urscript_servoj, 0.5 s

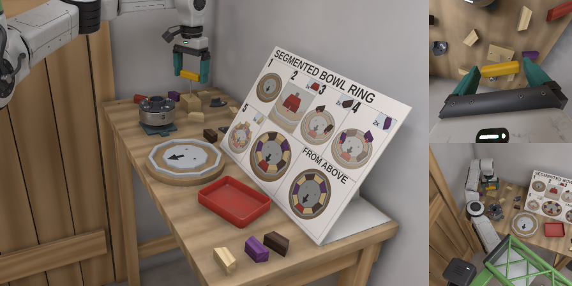R joints 13 97 100 41 -103 -89 -10, 857 -396 115, 0 0 -100, 68 73 0, 94. Torso joints 356. Base. Camera -337 -327 527, 87 -11 -48, -11 -99 4
servoj([0.2189, 1.7001, 1.7523, 0.7207, -1.7934, -1.5519, -0.1709])
rq_move(1)
set_torso([0.356])
set_base([0.000, 0.000, 0.0000])

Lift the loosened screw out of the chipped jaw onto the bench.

servoj([0.2123, 1.7134, 1.7406, 0.7280, -1.7944, -1.5640, -0.1685])
